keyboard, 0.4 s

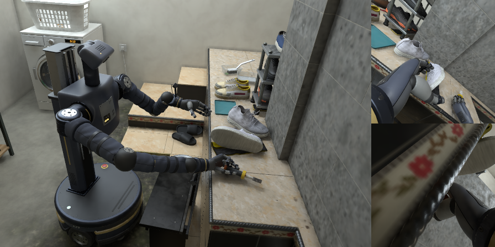R 285 856 980, 90 1 -43, 43 11 90, 17, tips 15 29 125, 24 63 126, 6 60 125, -10 41 61, -21 40 56. L 131 728 1285, 55 24 -80, -83 0 -56, 86, tips 15 4 124, 21 -97 126, 4 -97 125, -12 -97 121, -28 -97 106. Base. Camera 1564, 3 53 85, 100 -6 0

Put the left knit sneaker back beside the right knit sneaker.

R> f9 k1 l1 x14 thumb 0 -3 0 index 0 1 1 ring 0 0 1 little 0 0 1
